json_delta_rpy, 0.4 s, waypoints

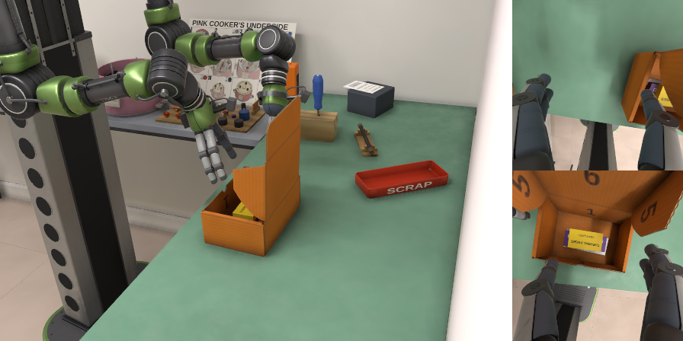R 488 -60 167, 40 3 -92, 37 -92 12, 124, tips 0 -69 148, 12 74 147, -12 70 148. L 515 159 130, 12 10 -99, 19 -98 -8, 126, tips 0 74 146, 12 -74 146, -12 -74 147. Base. Camera 1090 -875 696, -47 74 -48, 86 51 -5

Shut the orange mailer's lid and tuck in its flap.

{"right": {"position": {"x": 42.1, "y": 11.4, "z": 117.3}, "rotation": {"roll": 1.8, "pitch": -27.9, "yaw": 0.4}, "grip": 1.00, "thumb": {"thumb_x": 0.0, "thumb_y": -5.7, "thumb_z": -2.9}, "index": {"index_x": 0.0, "index_y": -0.1, "index_z": 0.1}, "middle": {"middle_x": 0.0, "middle_y": 3.0, "middle_z": -1.1}}, "left": {"position": {"x": -5.1, "y": -6.2, "z": -14.2}, "rotation": {"roll": 0.0, "pitch": 2.7, "yaw": -1.8}, "thumb": {"thumb_x": 0.0, "thumb_y": 0.4, "thumb_z": -0.3}, "index": {"index_x": 0.0, "index_y": -0.3, "index_z": -0.1}, "middle": {"middle_x": 0.0, "middle_y": -0.3, "middle_z": -0.1}}, "base": {"forward": -0.1, "left": 0.0, "turn_left": 0.0}}
